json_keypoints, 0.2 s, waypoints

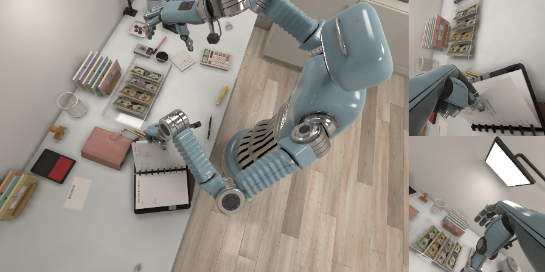R 604 58 1176, 0 0 -100, 100 0 0, 108, tips 16 23 126, 25 155 127, 7 155 127, -11 156 122, -28 156 103. L 553 317 891, -29 53 -80, -73 42 54, 0, tips 18 -80 126, 18 -94 127, 7 -74 69, -10 -64 58, -22 -63 51. Camera 392 504 1700, 2 -33 -94, -94 -32 9
{"right": {"points": [604.6, 57.9, 1295.8, 540.5, 57.8, 1175.9, 668.5, 57.8, 1175.7], "thumb": [16.1, 22.8, 126.3], "index": [24.9, 155.3, 127.3], "middle": [6.5, 155.1, 127.3], "ring": [-11.4, 155.8, 122.5], "little": [-28.0, 155.9, 103.0]}, "left": {"points": [587.5, 253.0, 986.3, 545.8, 321.0, 896.1, 560.3, 312.6, 885.3], "thumb": [17.6, -80.1, 126.1], "index": [18.0, -93.9, 126.8], "middle": [6.9, -73.6, 68.6], "ring": [-9.9, -64.2, 57.7], "little": [-22.0, -62.7, 50.9]}}

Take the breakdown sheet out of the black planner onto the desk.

{"right": {"points": [604.5, 57.9, 1295.8, 540.4, 57.8, 1175.9, 668.4, 57.9, 1175.8]}, "left": {"points": [588.8, 238.5, 988.4, 547.2, 306.5, 898.2, 561.8, 298.1, 887.2], "thumb": [16.6, -88.0, 123.2], "index": [18.9, -87.6, 124.7], "middle": [7.2, -70.3, 67.8], "ring": [-10.1, -64.0, 57.9], "little": [-21.1, -62.4, 51.4]}}
